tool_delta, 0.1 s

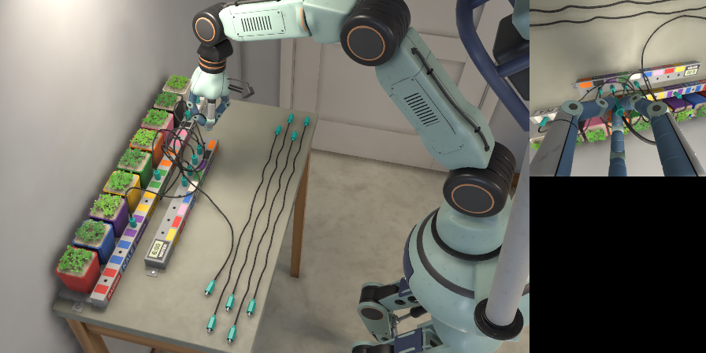R -136 880 964, -14 98 -13, -76 -19 -62, 7, tips 0 -13 143, 10 5 144, -9 5 144. Base. Camera 1909, 0 74 67, 100 0 0

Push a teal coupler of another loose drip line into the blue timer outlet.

R515555523487497515529t500528480i461481461m538482464 B500500500
